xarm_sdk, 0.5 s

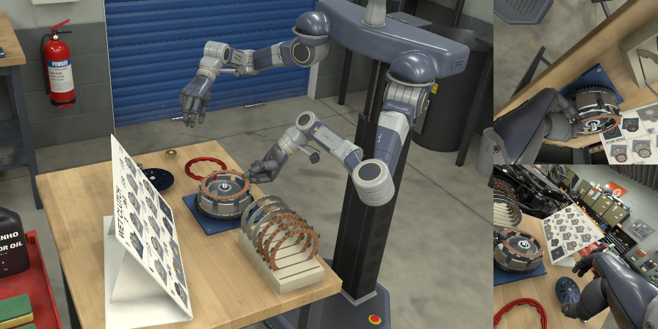R 512 -206 186, 26 17 -95, 79 52 31, 60, tips 15 10 125, 24 84 125, 6 84 126, -10 40 66, -22 39 59. L 468 17 96, 98 -16 -11, 14 15 98, 0, tips 15 -41 124, 17 -53 125, 6 -45 63, -10 -43 56, -22 -42 51. Base. Camera 1232 1084 950, -49 -69 -53, -83 55 5
right.set_servo_cartesian([512.2, -206.3, 186.4, 162.1, 0.0, 123.5])
right.set_gripper_position(527)
right.move_thumb(15.0, 9.6, 124.8)
right.move_index(23.9, 84.4, 125.3)
right.move_middle(6.2, 83.8, 125.6)
right.move_ring(-9.6, 40.4, 66.1)
right.move_little(-21.5, 39.4, 59.4)
left.set_servo_cartesian([467.7, 17.0, 95.6, 96.6, 9.6, 82.0])
left.set_gripper_position(0)
left.move_thumb(15.5, -41.1, 124.1)
left.move_index(17.4, -53.4, 125.4)
left.move_middle(6.4, -45.5, 62.7)
left.move_ring(-10.0, -43.3, 55.6)
left.move_little(-21.8, -41.8, 50.5)
base.move(0.0, 0.0, 0.0)

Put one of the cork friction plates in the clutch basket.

right.set_servo_cartesian([512.3, -206.6, 186.3, 162.1, 0.0, 123.5])
right.set_gripper_position(529)
right.move_thumb(15.1, 9.3, 124.8)
right.move_index(23.8, 84.5, 125.3)
right.move_middle(6.2, 83.9, 125.6)
right.move_ring(-9.6, 40.6, 65.8)
right.move_little(-21.4, 39.3, 59.4)
left.set_servo_cartesian([466.9, 17.3, 85.7, 97.4, 9.6, 82.4])
left.move_thumb(20.8, -61.3, 115.8)
left.move_index(20.2, -33.6, 115.3)
left.move_middle(6.5, -44.6, 63.3)
left.move_ring(-10.1, -43.5, 55.5)
left.move_little(-21.4, -41.8, 50.5)
base.move(0.1, 0.1, 0.0)
